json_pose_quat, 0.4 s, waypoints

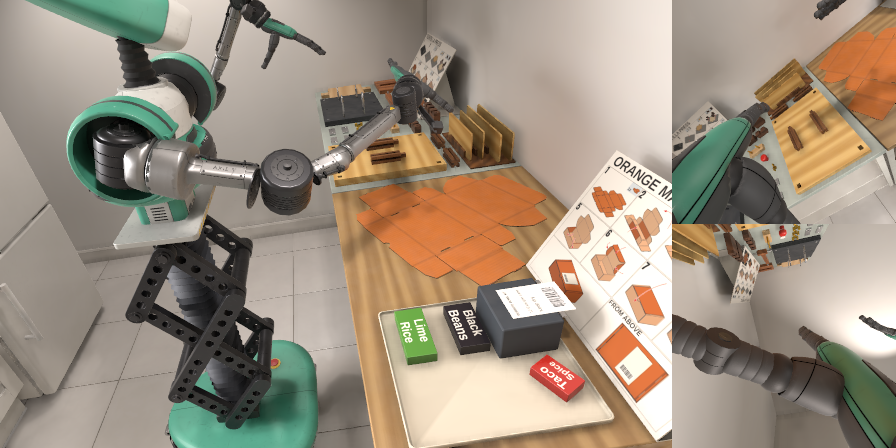R 665 125 1289, 67 53 52, -36 85 -39, 96, tips 122 1 32, 27 145 96, 4 153 102, -18 145 97, -39 125 83. L 312 413 1257, 0 0 -100, -100 0 0, 96, tips 17 31 114, 26 -143 97, 4 -153 102, -17 -145 97, -39 -125 83. Base. Camera 375 -978 1549, 1 84 -54, 99 -8 -12
{"right": {"position": [0.665, 0.125, 1.289], "rotation": [0.868, -0.264, 0.411, 0.083], "gripper": 0.096, "thumb": [0.122, 0.001, 0.032], "index": [0.027, 0.145, 0.096], "middle": [0.004, 0.153, 0.102], "ring": [-0.018, 0.145, 0.097], "little": [-0.039, 0.125, 0.083]}, "left": {"position": [0.312, 0.413, 1.257], "rotation": [0.002, -0.707, 0.708, 0.000], "gripper": 0.096, "thumb": [0.017, 0.031, 0.114], "index": [0.026, -0.143, 0.097], "middle": [0.004, -0.153, 0.102], "ring": [-0.017, -0.145, 0.097], "little": [-0.039, -0.125, 0.083]}, "base": [0.000, 0.000, 0.000]}

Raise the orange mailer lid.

{"right": {"position": [0.773, -0.011, 1.108], "rotation": [0.563, 0.214, 0.784, 0.150], "thumb": [0.122, 0.000, 0.032], "index": [0.027, 0.145, 0.095], "ring": [-0.018, 0.144, 0.097], "little": [-0.038, 0.125, 0.084]}, "left": {"position": [0.312, 0.413, 1.256], "index": [0.026, -0.144, 0.096]}}
